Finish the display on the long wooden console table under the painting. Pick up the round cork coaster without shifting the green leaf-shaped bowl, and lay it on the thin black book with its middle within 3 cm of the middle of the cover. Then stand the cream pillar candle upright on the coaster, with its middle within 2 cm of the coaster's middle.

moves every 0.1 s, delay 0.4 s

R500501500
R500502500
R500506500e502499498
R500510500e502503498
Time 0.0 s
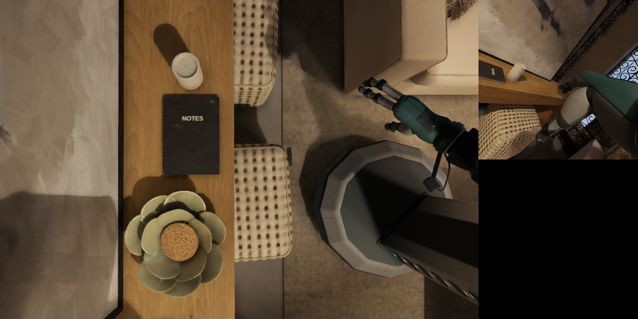C588 R580698284463588531439452563096t515488623i521606624m504606625e598584273

R500514500e502507498
R500518500e502511498
R500522500e502515498
R500525500e501519499
R500527500e500521500
R500526500e500520500
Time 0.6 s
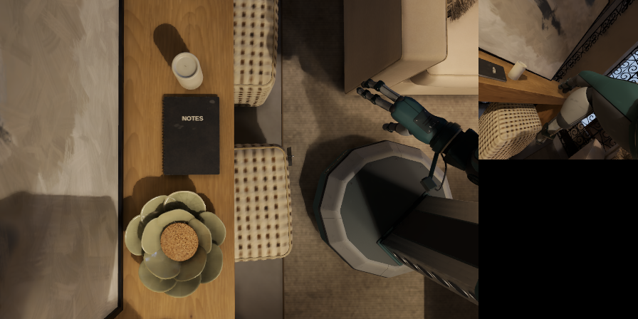C588 R580702284463588531439452563096t515488623i521606624m504606625e597587273

R500523500e501517499
R500520500e502513498
R500520500e502513498
R500520500e502513498
R500522500e502515499
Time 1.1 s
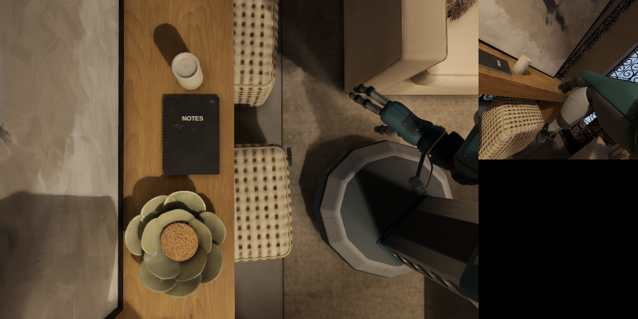C588 R580715284463588531439452563096t515488623i521606624m504606625e597601274

R500521500e502514498
R500521500e502514498
R500522500e502515499
R500522500e502515499
R500520500e502513498
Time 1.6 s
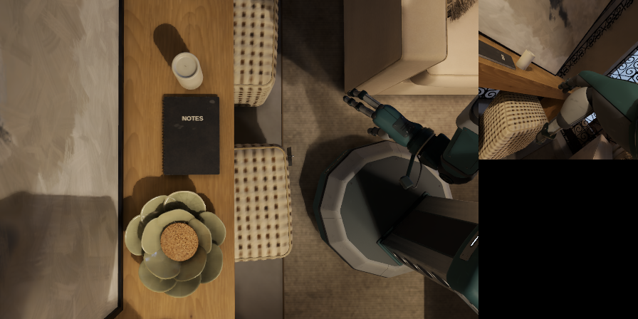C588 R580726284463588531439452563096t515488623i521606624m504606625e597611274

R501519500e503512498
R501521500e502515498
R500523500e501517499
R500522500e501515499
R500520500e502513498
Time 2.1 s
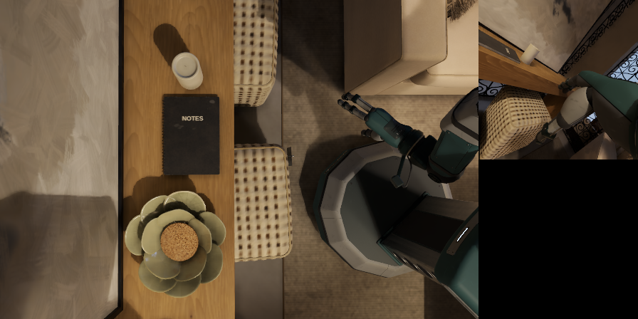C588 R580736284463588531439452563096t515488623i521606624m504606625e597622274

R500520500e502513498
R500521500e502514498
R500522500e502515498
R500522500e502515498
R500522500e502515498
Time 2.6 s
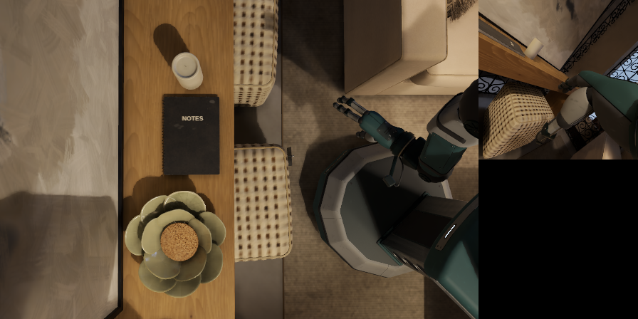C588 R580747284463588531439452563096t515488623i521606624m504606625e597633274

R500522500e502515498
R500522500e502515498
R500520500e503512497
R500516500e504508496
R500511500e504504497
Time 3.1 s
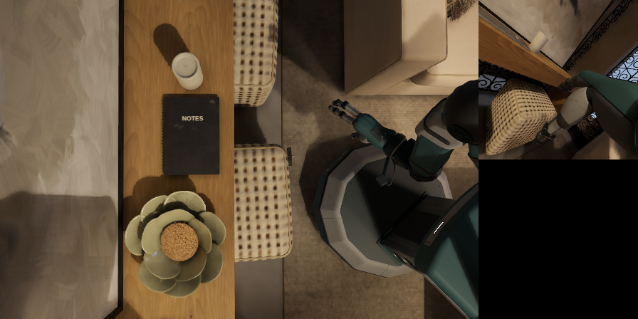C588 R580759284463588531439452563096t515488623i521606624m504606625e597645274

R500507500e502500498
hold
hold
hold
R490498496500497500500t500503501i500497501m500496500
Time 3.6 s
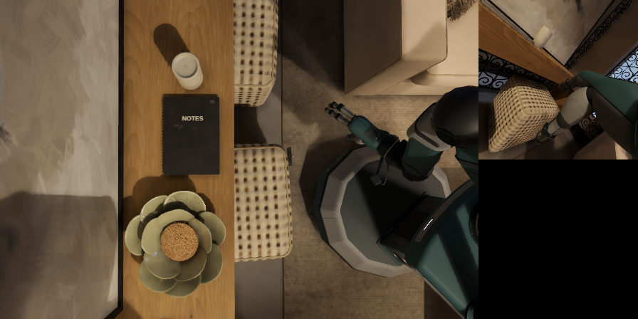C588 R580767284463588531439452563096t515488623i521606624m504606625e598653273

R478493491501493501500t500505501i500495501m500495500
R468488486502491501500m500495500
R462485483501489502500t500504501i500496501m500498500
R458484480501489502500t500501500i500499500m500499500
R455483478501488502500m500499500
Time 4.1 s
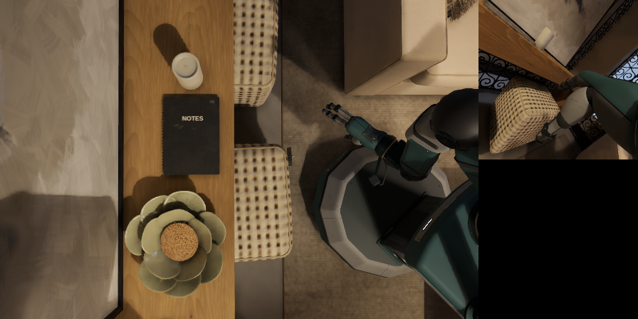C588 R577767283462588530437452561096t515489623i521604625m504604625e597653272

R454481477501488502500i500501500
R454481476501489502500
R454481475501489502500
R455480474501490502500
R456480474501490502500
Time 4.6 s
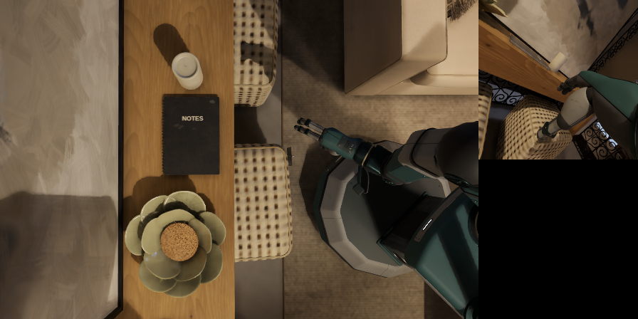C588 R555758273454586524428448546091t515494624i521599626m504601625e593642257

R457479473501491501500
R458479472500491501500
R459478470500491502500
R460478469501492502500
R461477468501492501500
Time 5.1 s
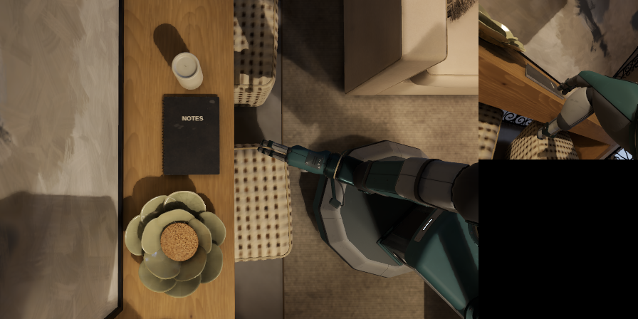C588 R530746261448584517422445530092t515493624i521601626m504600625e594633243

R464476466500492500500
R467475464500492500500
R470474462500492500500
R473473460500492500500
R477474460500492500500
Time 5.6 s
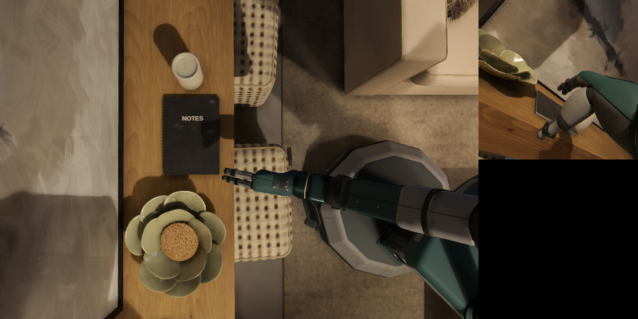C588 R508734244445583510419444517092t515493624i521601626m504600625e596627232

R480475461501492499500
R484478465500493499500
R487482471500495499500
R490488479500496500500
R493492485500497500500
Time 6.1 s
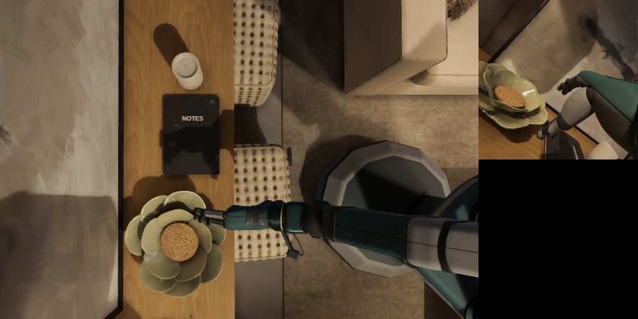C588 R493719224444583502417444505092t515493624i521601626m504600625e600623223

R497497492
hold
hold
hold
R500501500
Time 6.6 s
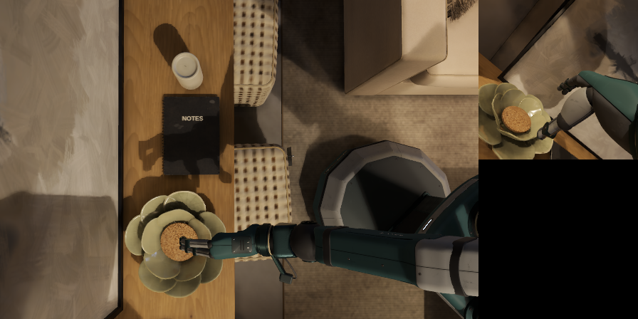C588 R487711212446584499416446498092t515493624i521601626m504600625e602621219

hold
R500502500
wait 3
R490507496
R479513492500499501500
R469519489500498502500
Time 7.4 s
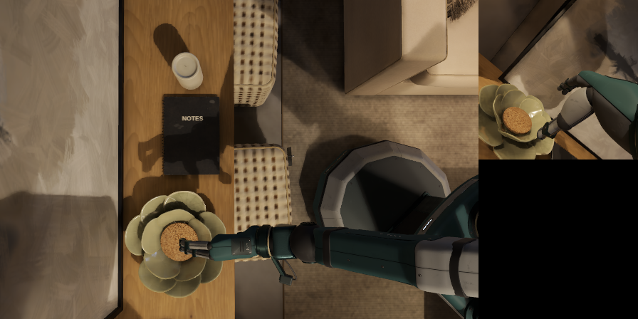C588 R487711212446584499416446498092t515493624i521601626m504600625e602621218

R466522487500498503500
R470527489
R477530492500499502500
R485530495
R492528498
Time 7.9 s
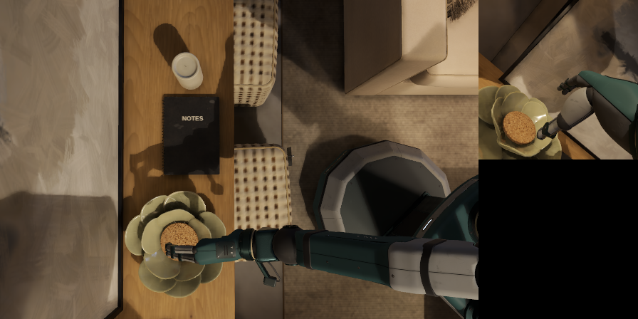C588 R477717208444583498417444496092t515493624i521601626m504600625e595627217

R496523499
R497518500
R496515500
R494513500500500501500
R493511500
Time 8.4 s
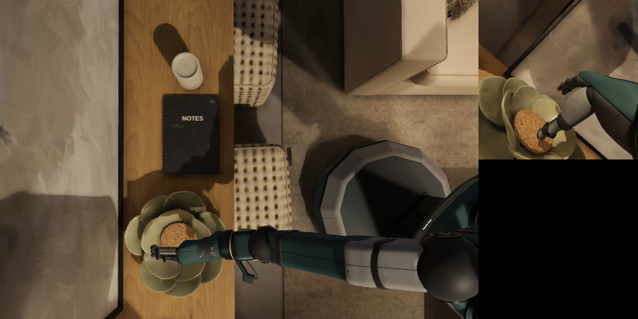C588 R468732205443582497418443495092t515493624i521601626m504600625e583642216

R493511500500500501500
R492510500499500502500
R492510499499500503500
R491508499500500503500
R490506499500500503500
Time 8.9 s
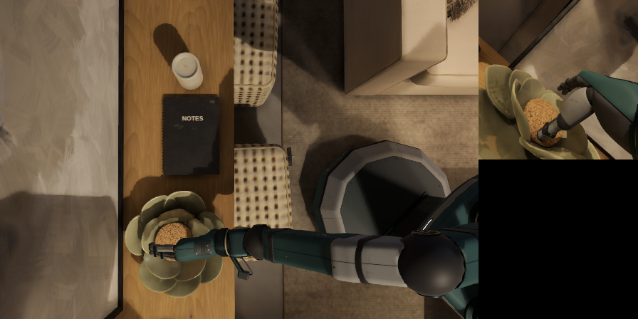C588 R465739205442581497419442495092t515494624i521601626m504600625e579649215

R488503500500500503500
R489501500
R494501500
R498501500
hold
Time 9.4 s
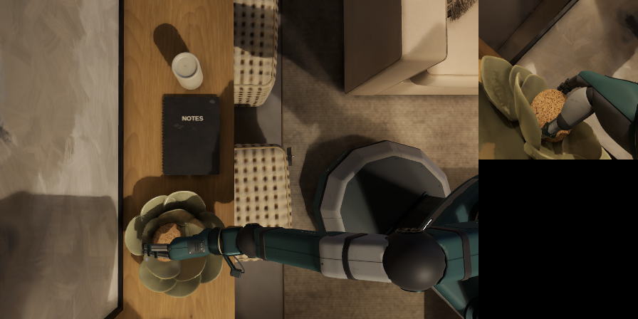C588 R460743205438579496422438496092t515494624i521601626m504600625e575656215

hold
R501502500t500507500i500495500m500494500
R502503500500500499500t500513500i500489500m500488500
R502503500500500498500t500512500m500488500
R502502500500500497500t500512500i500491499m500488500
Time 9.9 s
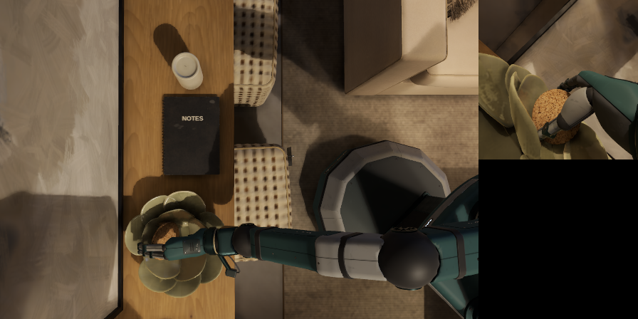C588 R457743205438578496422437495092t515493624i521601626m504600625e574658215

R502501500500500496500t500513500i500490499m500488500
R503500500500500496500t500513500i500502500m500488500
R505497500500500495500t500511500m500488500
R508495500501500495500t500497500m500488500
R511493501501500496500m500488500
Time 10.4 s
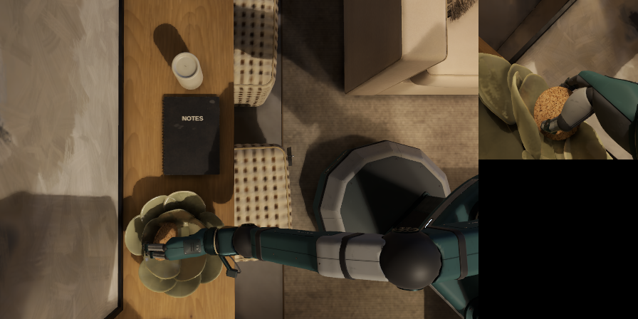C588 R458743204440580496420440495064t515508624i521588625m504586625e575658215

R513493501500500496500t500498500i500501500m500491500
R515493501500500496500t500512498i500494500m500501499
R517493501500500497500t500504500i500497500m500496500
R518494501500500498500t500511500i500490500m500496500
R517496501t500509501i500490500m500496501
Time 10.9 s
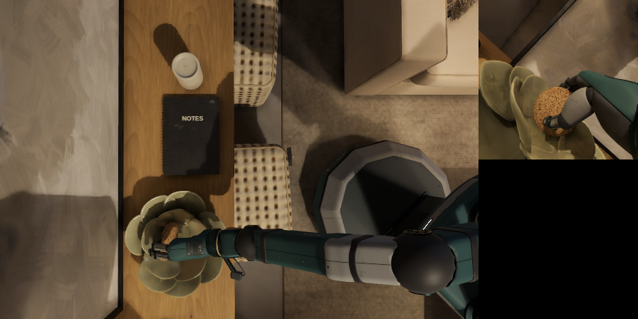C588 R463741205447585497416447495051t515513625i521591626m504567625e577652215

R510499501t500510500i500489500m500497500
R503500501t500504500i500488500
Rt500504500i500487500
R500501500i500486500
Rt500508498i500495499m500497499
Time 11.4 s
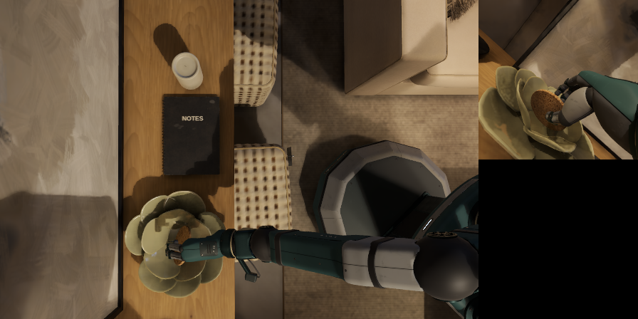C588 R472737205450587497414450495030t515527625i521580626m504563626e582643215

Rt501518494i500491497m500494498
Rt500504500i500494500m500495500
Ri500497501m500496501
Rt499494501i500502500m500501500
Rt500506498i500496498m500496499
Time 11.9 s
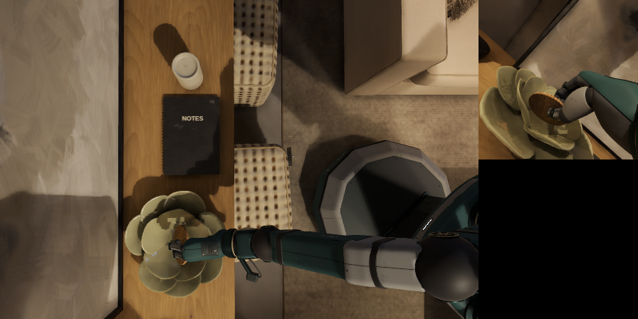C588 R472737205450587497413450495013t516534624i521564625m504560625e582643215

Rt501514496i499491497m500494498
Rt500500502i500499501m500498501
Rt500498501i500502501m500500499
Rt500504498i500498499m500498498
Rt501512495i500494497m500497498
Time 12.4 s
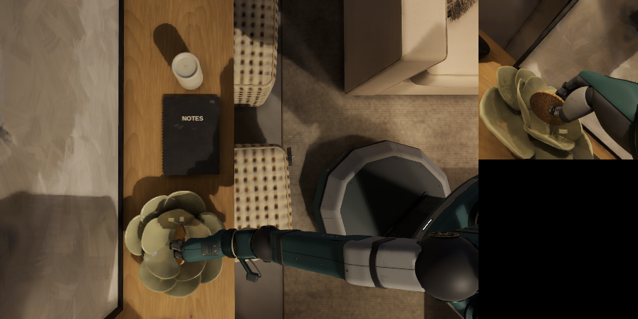C588 R472737205450587497413450495003t515539623i521559624m504555625e582643215

Rt501512495i500493497
Rt501512496i500493498m500495499
Rm501494498
hold
Rt501512496i499493498
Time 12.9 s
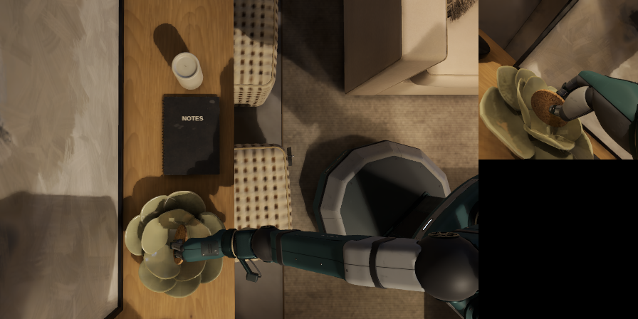C588 R472737205450587497413450495002t516540623i521558624m504555625e582643215

hold
R500495500500500501500
R501484500500500503500
R501472501500500505500
R501463502500500506500
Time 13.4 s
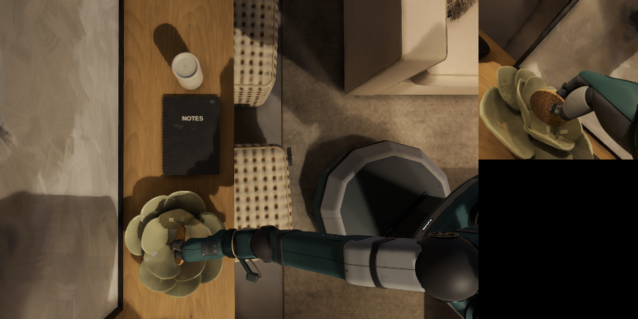C588 R472737205450587497413450495001t516540623i521558625m505554625e582643215

R502460508500501505500
R505462519499503503500
R508472532499505500500
R509486544500507496500
R510497551500508493500
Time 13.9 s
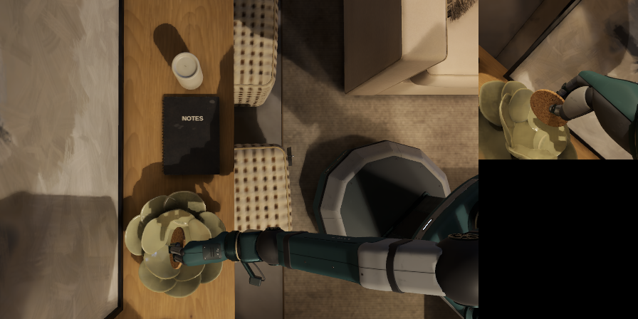C588 R472724206444583497418444495001t516540623i521558625m505554625e586637216

R511503554500509492500
R511505554500509491500
R510507553499509489500
R509509551498509488500
R508513548498508486500
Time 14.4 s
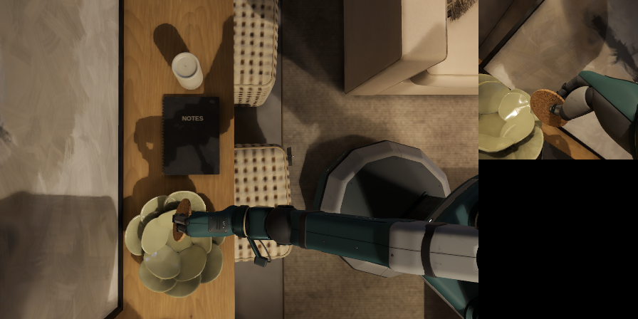C588 R477714227448585503415448506001t516540623i521558625m505554625e595627222

R507516543498507485500
R506518536497506485500t500513495m500494497
R505518531497505485500
R504518529497504486500
R503518526496504487500
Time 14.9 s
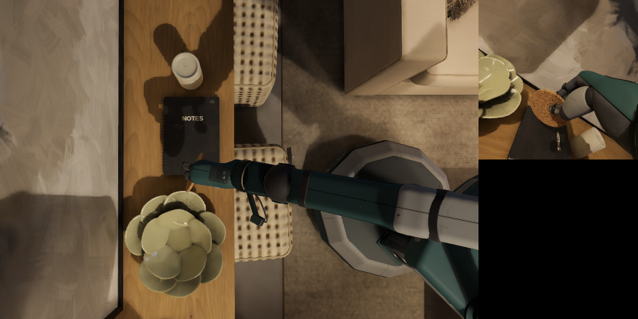C588 R483719253469595506407469521001t516540623i521558625m505554625e596627231

R503517523496504488500
R502515517497502490500
R500512511498501492500
R498510506498501494500
R497510503499500496500
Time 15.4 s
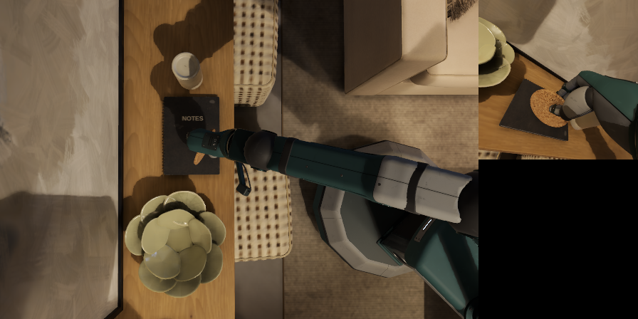C588 R486729268496600501405496530001t516540623i521558625m505554625e591635239

R497508501500500497500
R498504500500500499500
hold
hold
Rt500498499i500499500m500499500
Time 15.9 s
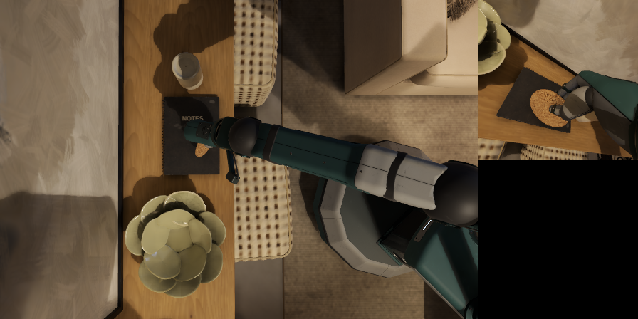C588 R486735272508600497406509532001t516540623i521558625m505554625e586643242

Rt500492501i500499500m500499500
Rt499487502i500499500m500499500
Rt497483503m500500499
Rt496483502i500501500m500501500
Rt496483501
Rt497483500
